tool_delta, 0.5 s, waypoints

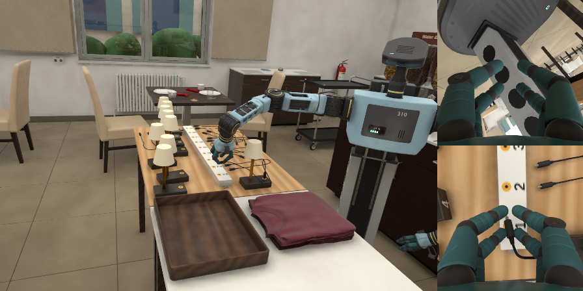R 46 556 1296, -10 89 45, 96 -4 29, 4, tips 19 -10 131, 19 10 131, -19 12 131, -19 -12 132. L 1010 988 1318, -67 63 39, -74 -53 -41, 17, tips 19 17 131, 19 -17 131, -19 -16 131, -19 17 131. Base. Camera 1465, 2 36 93, 100 -7 0

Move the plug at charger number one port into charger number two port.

R530498525488455518501t500501500i500500500m500483493r500518492 L501499499500500500501t500500499i500499499m500500500r500500500 B500501500
